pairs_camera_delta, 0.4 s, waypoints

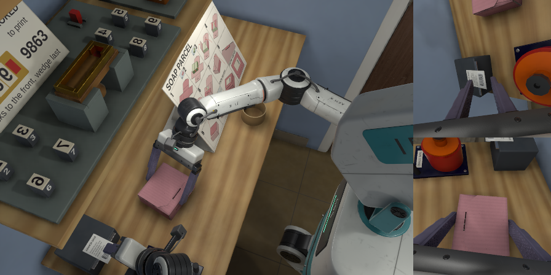R -118 147 1023, -31 82 48, -80 -50 33, 118. L -221 286 858, -61 14 78, 67 63 41, 40. Base. Camera 980, -1 -55 -84

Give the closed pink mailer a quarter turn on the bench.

R: position x=+0 y=+0 z=+0 rotation rx=+0.1 ry=+8.5 rz=+13.1 grip=-3 | L: position x=-2 y=+0 z=-2 rotation rx=-0.3 ry=-2.5 rz=+0.2 grip=-6
